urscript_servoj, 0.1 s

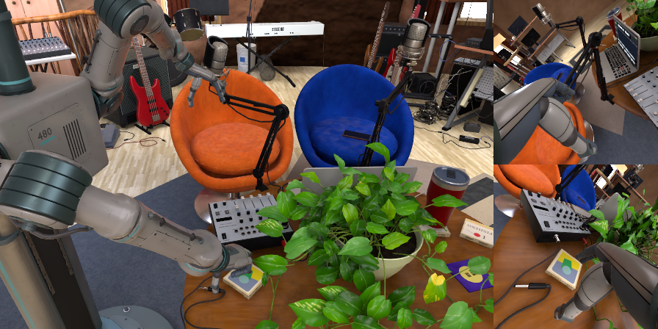R joints 106 10 34 93 46 -5 -114, 495 55 82, -1 5 -100, 38 92 5, 93, tips 15 -10 122, 24 103 119, 6 105 123, -9 31 79, -18 33 71. L joints 143 -19 -85 142 -110 64 72, 253 499 366, 0 0 -100, -75 -66 0, 93, tips 15 10 122, 21 -103 119, 4 -105 123, -13 -106 119, -28 -102 98. Torso joints 718. Camera 718 -512 797, -26 81 -53, 95 31 0
servoj([1.8507, 0.1704, 0.5870, 1.6267, 0.8057, -0.0792, -1.9846]) # right
rq_move(0) # right
set_thumb([0.015, -0.010, 0.122]) # right
set_index([0.024, 0.103, 0.119]) # right
set_middle([0.006, 0.105, 0.123]) # right
set_ring([-0.009, 0.031, 0.079]) # right
set_little([-0.018, 0.033, 0.071]) # right
servoj([2.4992, -0.3342, -1.4817, 2.4732, -1.9219, 1.1191, 1.2596]) # left
rq_move(0) # left
set_thumb([0.015, 0.010, 0.122]) # left
set_index([0.021, -0.103, 0.119]) # left
set_middle([0.004, -0.105, 0.123]) # left
set_ring([-0.013, -0.106, 0.119]) # left
set_little([-0.028, -0.102, 0.098]) # left
set_torso([0.718])

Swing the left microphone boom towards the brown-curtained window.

servoj([1.8043, 0.1337, 0.5646, 1.5819, 0.5558, -0.2252, -1.9033]) # right
set_middle([0.005, 0.105, 0.123]) # right
set_ring([-0.009, 0.031, 0.078]) # right
servoj([2.4996, -0.3324, -1.4811, 2.4736, -1.9204, 1.1186, 1.2576]) # left
